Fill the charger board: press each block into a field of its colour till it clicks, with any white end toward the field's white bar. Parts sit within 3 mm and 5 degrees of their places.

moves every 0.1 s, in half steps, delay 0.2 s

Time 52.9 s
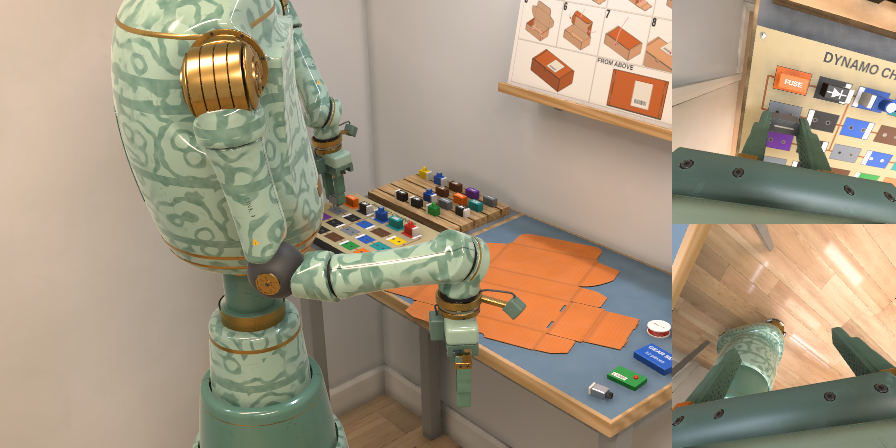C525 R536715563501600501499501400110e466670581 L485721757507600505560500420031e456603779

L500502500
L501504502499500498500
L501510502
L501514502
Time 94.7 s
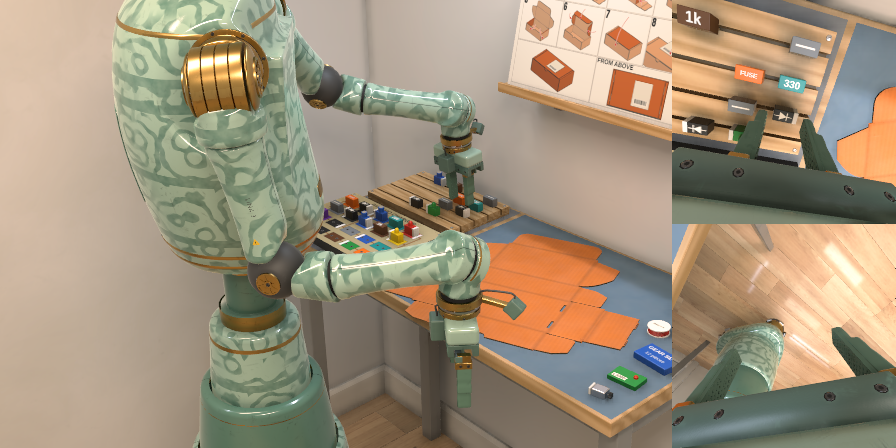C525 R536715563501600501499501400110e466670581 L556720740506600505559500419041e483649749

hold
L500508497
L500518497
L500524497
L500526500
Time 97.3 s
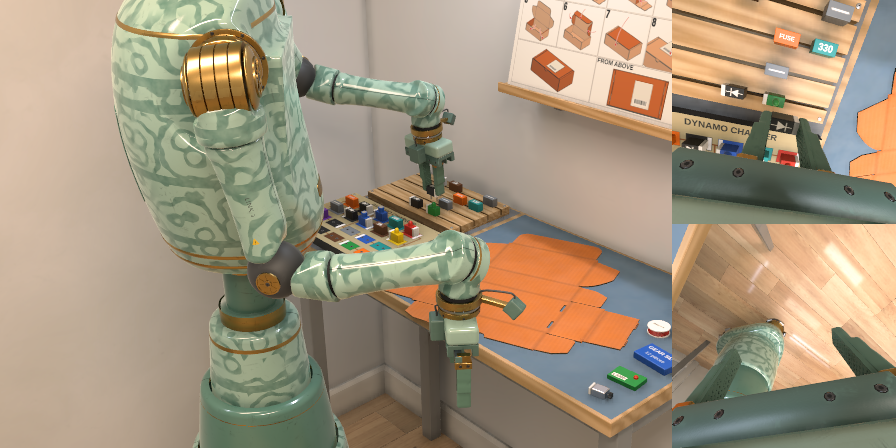C525 R536715563501600501499501400110e466670581 L538713740508600505559500419031e468645758

L403502499
L403502499
L402502497e441448525
L402504497e444450520
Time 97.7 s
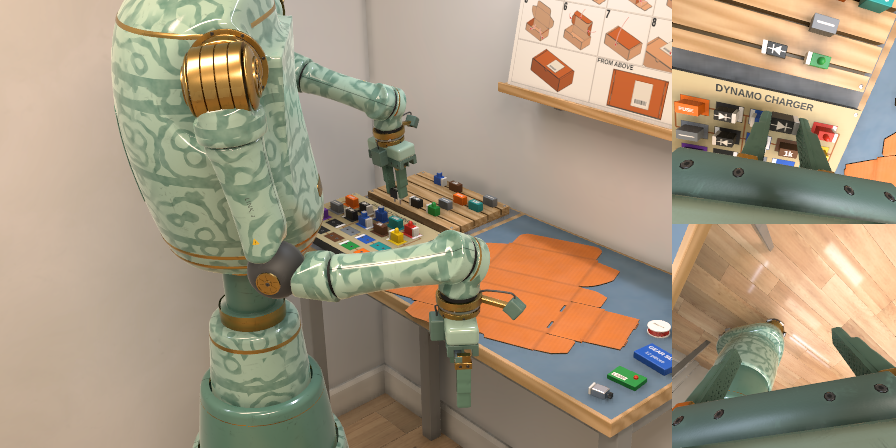C525 R536715563501600501499501400110e466670581 L518713740508600505560500420031e453637766

L403508499e445454514
L408524498
L413538498
L435538499
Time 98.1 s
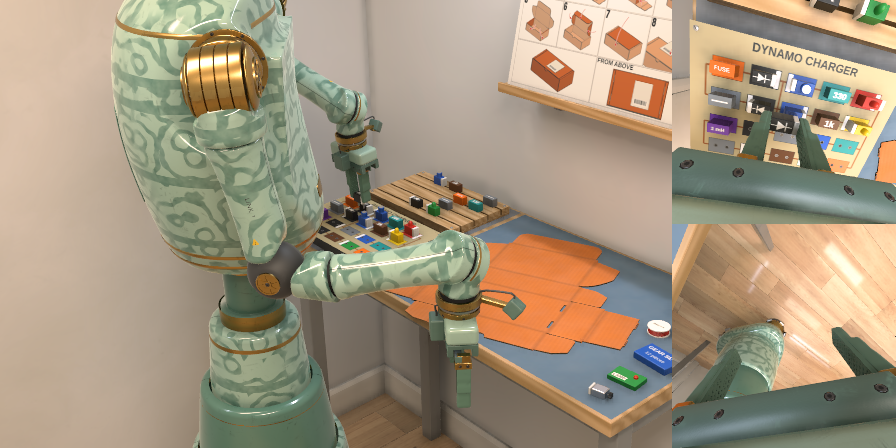C525 R536715563501600501499501400110e466670581 L494715739508600505560500420031e437624771

L459528500
L480516501
hold
hold
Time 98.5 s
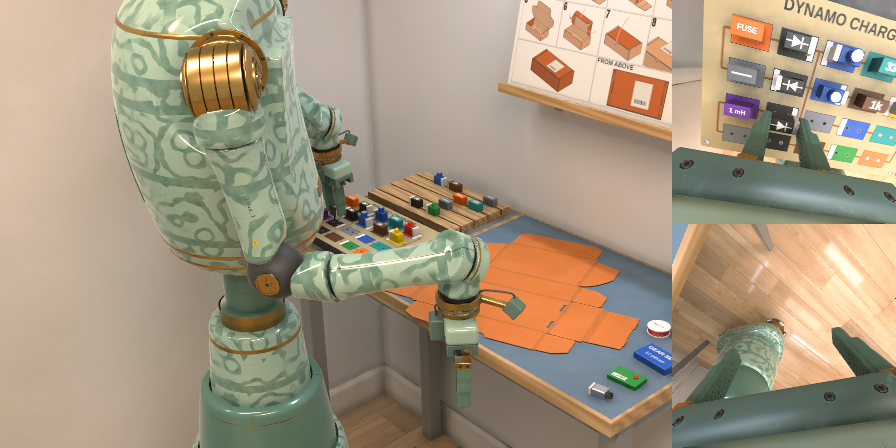C525 R535715563501600501499501400110e466670581 L484721739507600506560500420031e431625768

hold
L500502500
L498504501
L498510501
L498516501
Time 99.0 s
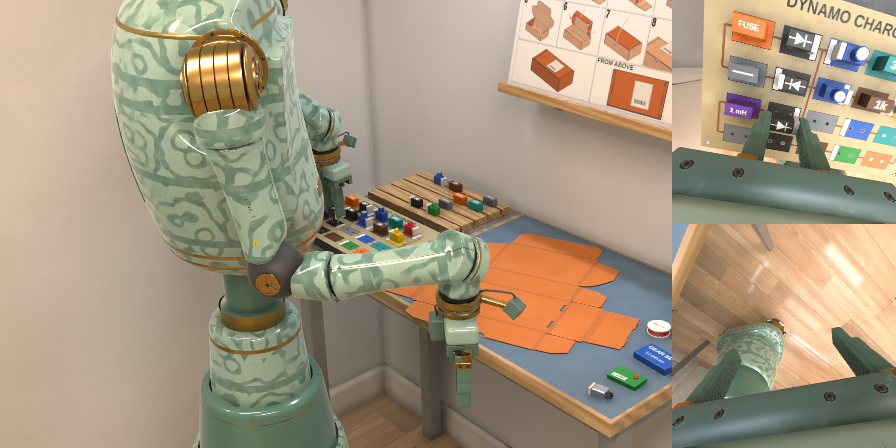C525 R536715563501600501499501400110e466670581 L484722739507600506560500420031e430625768

L500520500
L498522501
L501524502
L500524503
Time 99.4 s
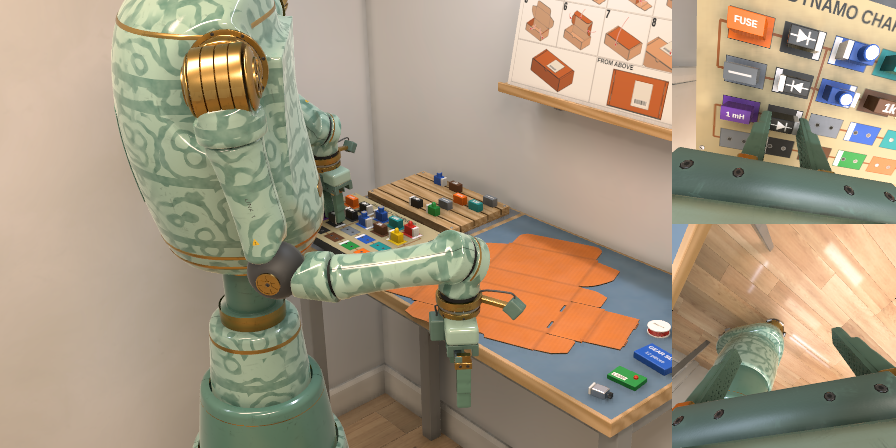C525 R536715563501600501499501400110e466670581 L484725739507600505560500420031e430627767

L498510501
L498496501
L498494501498500501500
L500492500
